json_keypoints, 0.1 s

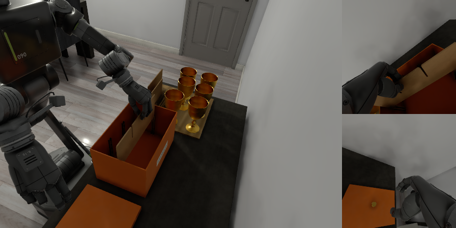R 579 -371 334, 0 0 -100, 94 -33 0, 52, tips 15 14 124, 24 80 125, 6 80 125, -10 40 66, -22 39 60. L 557 36 238, 11 -1 -99, -99 -8 -11, 0, tips 15 -41 124, 23 -54 125, 6 -54 125, -10 -40 58, -20 -38 54. Base. Camera 887 -503 826, -27 69 -67, 90 43 9
{"right": {"points": [579.1, -371.0, 454.2, 545.5, -359.2, 334.1, 613.3, -382.8, 334.3], "thumb": [15.3, 13.5, 124.3], "index": [23.6, 80.0, 125.4], "middle": [6.1, 80.5, 125.2], "ring": [-9.7, 40.0, 66.3], "little": [-21.5, 39.0, 59.7]}, "left": {"points": [543.5, 37.3, 357.6, 547.1, 35.5, 237.2, 566.9, 37.2, 239.5], "thumb": [14.7, -41.2, 123.6], "index": [22.8, -53.7, 125.1], "middle": [5.6, -53.6, 124.9], "ring": [-10.0, -40.0, 57.8], "little": [-20.4, -38.0, 53.8]}, "base": [0.0, 0.0, 0.000]}

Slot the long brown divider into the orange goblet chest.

{"right": {"points": [579.2, -370.9, 454.1, 545.6, -359.2, 334.0, 613.4, -382.8, 334.3], "thumb": [15.3, 13.9, 124.3], "index": [23.7, 79.3, 125.4], "middle": [6.0, 80.1, 125.3], "ring": [-9.7, 40.8, 66.3], "little": [-20.5, 39.0, 59.7]}, "left": {"points": [543.6, 37.3, 351.6, 547.1, 35.5, 231.2, 566.9, 37.1, 233.4], "thumb": [21.0, -77.7, 101.4], "index": [19.1, -33.7, 115.1], "middle": [4.7, -34.7, 113.5], "ring": [-10.3, -40.1, 57.1], "little": [-19.6, -37.9, 54.2]}}
